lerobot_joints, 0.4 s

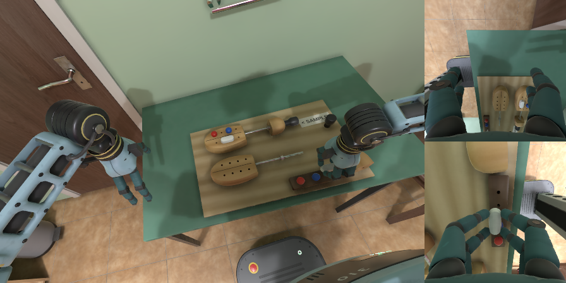R joints 92 60 -112 134 -104 75 80, 332 -187 74, 0 0 -100, -100 8 0, 17, tips 19 -16 130, 19 16 130, -19 15 130, -19 -16 130. L joints 125 73 -117 113 -79 92 33, 422 330 231, 0 1 -100, 100 -8 0, 112, tips 19 66 131, 19 -66 131, -19 -66 131, -19 66 131. Torso joints 657. Base. Camera 166 136 677, 53 -1 -85, -27 -95 -15
{"right_j1.pos": 92.3, "right_j2.pos": 60.3, "right_j3.pos": -112.3, "right_j4.pos": 133.9, "right_j5.pos": -103.8, "right_j6.pos": 74.6, "right_j7.pos": 79.8, "right_grip.pos": 15, "right_thumb_x.pos": 18.6, "right_thumb_y.pos": -16.4, "right_thumb_z.pos": 130.1, "right_index_x.pos": 18.6, "right_index_y.pos": 16.3, "right_index_z.pos": 130.5, "right_middle_x.pos": -18.6, "right_middle_y.pos": 15.3, "right_middle_z.pos": 129.9, "right_ring_x.pos": -18.6, "right_ring_y.pos": -16.3, "right_ring_z.pos": 130.4, "left_j1.pos": 124.6, "left_j2.pos": 73.3, "left_j3.pos": -116.9, "left_j4.pos": 112.9, "left_j5.pos": -79.3, "left_j6.pos": 92.3, "left_j7.pos": 32.8, "left_grip.pos": 100, "left_thumb_x.pos": 18.6, "left_thumb_y.pos": 66.1, "left_thumb_z.pos": 131.0, "left_index_x.pos": 18.6, "left_index_y.pos": -66.1, "left_index_z.pos": 131.0, "left_middle_x.pos": -18.6, "left_middle_y.pos": -66.1, "left_middle_z.pos": 131.0, "left_ring_x.pos": -18.6, "left_ring_y.pos": 66.1, "left_ring_z.pos": 131.0, "t1.pos": 657.4, "forward.pos": 0.0, "left.pos": 0.0, "turn_left.pos": 0.0}

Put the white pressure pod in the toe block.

{"right_j1.pos": 90.6, "right_j2.pos": 29.3, "right_j3.pos": -104.2, "right_j4.pos": 114.7, "right_j5.pos": -95.6, "right_j6.pos": 77.0, "right_j7.pos": 90.6, "right_grip.pos": 1, "right_thumb_x.pos": 18.6, "right_thumb_y.pos": -11.5, "right_thumb_z.pos": 129.0, "right_index_x.pos": 18.6, "right_index_y.pos": 7.8, "right_index_z.pos": 127.5, "right_middle_x.pos": -18.6, "right_middle_y.pos": 8.3, "right_middle_z.pos": 127.9, "right_ring_x.pos": -18.6, "right_ring_y.pos": -8.8, "right_ring_z.pos": 128.4, "left_j1.pos": 124.7, "left_j2.pos": 73.5, "left_j3.pos": -116.9, "left_j4.pos": 113.0, "left_j5.pos": -79.3, "left_j6.pos": 92.4, "left_j7.pos": 32.9, "left_grip.pos": 100, "left_thumb_x.pos": 18.6, "left_thumb_y.pos": 66.1, "left_thumb_z.pos": 131.0, "left_index_x.pos": 18.6, "left_index_y.pos": -66.1, "left_index_z.pos": 131.0, "left_middle_x.pos": -18.6, "left_middle_y.pos": -66.1, "left_middle_z.pos": 131.0, "left_ring_x.pos": -18.6, "left_ring_y.pos": 66.1, "left_ring_z.pos": 131.0, "t1.pos": 657.3, "forward.pos": -0.1, "left.pos": -0.2, "turn_left.pos": 0.0}
